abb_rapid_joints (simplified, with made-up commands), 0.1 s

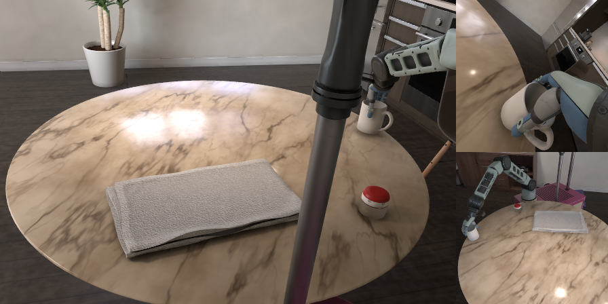R joints -20 43 17 73 -37 34 39, 1000 332 817, 0 0 -100, 96 26 0, 81, tips 13 -9 104, 19 91 103, 3 87 106, -10 85 103, -24 84 88. Camera -310 122 1337, 75 43 -50, 52 -85 5
MoveAbsJ [-19.6,42.8,17.3,72.8,-37.4,33.8,39.1], v10, fine, tool0;
g_MoveTo 80.6;
Set_thumb [13.1,-8.7,103.8];
Set_index [18.8,91.1,103.5];
Set_middle [3.0,86.6,106.2];
Set_ring [-10.4,85.4,102.9];
Set_little [-23.8,83.6,88.0];

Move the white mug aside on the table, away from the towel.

MoveAbsJ [-19.6,43.1,17.3,72.9,-37.4,33.8,39.2], v40, fine, tool0;
g_MoveTo 80.3;
Set_thumb [13.2,-10.6,103.4];
Set_index [18.8,93.3,102.3];
Set_middle [3.0,90.2,105.3];
Set_ring [-10.4,91.0,101.9];
Set_little [-23.8,89.0,85.0];
